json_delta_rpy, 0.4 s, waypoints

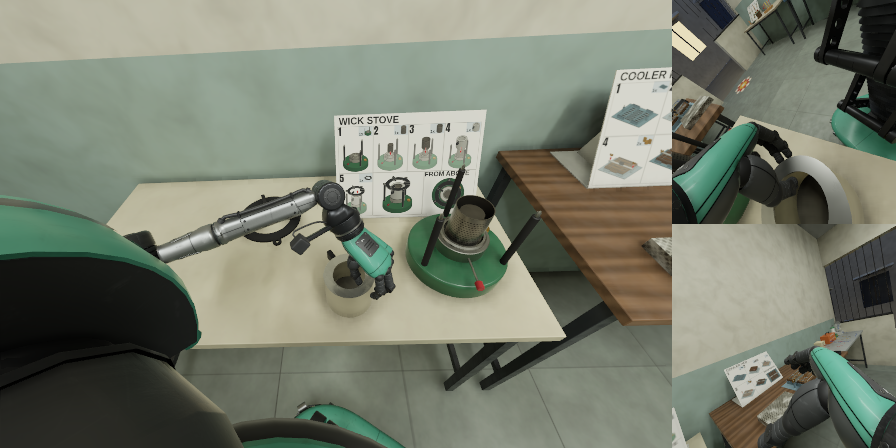R 301 -483 469, 76 49 -43, 65 -63 43, 96, tips 15 -12 123, 21 106 124, 4 106 125, -13 107 122, -28 104 102. L 376 144 94, 0 0 -100, 12 99 0, 26, tips 15 -27 124, 24 -68 125, 6 -68 125, -10 -40 66, -21 -39 60. Base. Head 30 43. Camera 108 42 597, 57 37 -73, 50 -87 -4

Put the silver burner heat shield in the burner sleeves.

{"right": {"position": {"x": 0.0, "y": 0.1, "z": 0.0}}, "left": {"position": {"x": -0.2, "y": -0.2, "z": -2.6}, "rotation": {"roll": 0.0, "pitch": -0.1, "yaw": 0.1}, "grip": 0.13, "thumb": {"thumb_x": 0.1, "thumb_y": -5.6, "thumb_z": 0.0}, "index": {"index_x": 0.0, "index_y": 9.3, "index_z": 0.1}, "middle": {"middle_x": 0.0, "middle_y": 8.7, "middle_z": 0.1}, "ring": {"ring_x": -1.0, "ring_y": -0.4, "ring_z": 0.1}, "little": {"little_x": -0.3, "little_y": 0.0, "little_z": -0.9}}}
